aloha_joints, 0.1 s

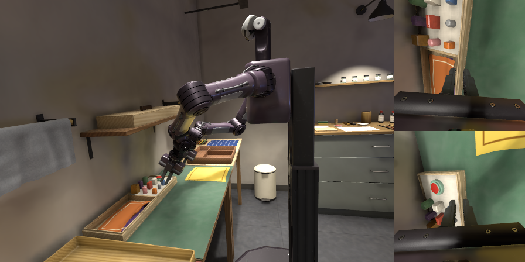R joints 28 16 -52 94 -38 -76 1, 521 -6 120, 50 1 -87, -87 0 -50, 14. L joints 81 51 -113 106 -41 -37 44, 522 203 121, 50 0 -87, -87 0 -50, 14. Torso joints 803. Base. Camera 81 1125 519, 27 -95 -17, -96 -26 -7
[1.409, 0.888, -1.967, 1.858, -0.712, -0.640, 0.762, 0.13, 0.489, 0.287, -0.903, 1.637, -0.669, -1.331, 0.014, 0.12, 0.803, 0.000, 0.000, 0.000]

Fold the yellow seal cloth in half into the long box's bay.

[1.409, 0.891, -1.968, 1.858, -0.709, -0.639, 0.759, 0.13, 0.491, 0.285, -0.905, 1.635, -0.669, -1.332, 0.014, 0.12, 0.803, 0.000, -0.048, 0.000]
